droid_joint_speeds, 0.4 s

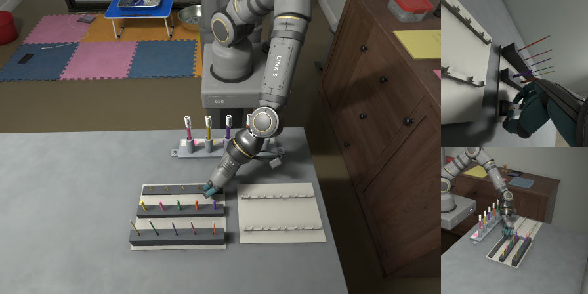R joints -45 41 -43 109 -39 31 79, 503 -58 12, -15 -33 -93, 77 -63 10, 6, tips 14 26 90, 15 53 91, 5 36 62. Torso joints 527. Base. Camera 839 -30 602, -62 -1 -79, 0 100 -2

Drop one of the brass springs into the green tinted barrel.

[-0.01, -0.11, -0.02, 0.01, -0.01, 0.07, -0.07, 0.92, 0.000, 0.000, 0.000, 0.000, 0.000, 0.000, 0.000, 0.000, 0.000, 0.000, 0.000, 0.000, 0.000]
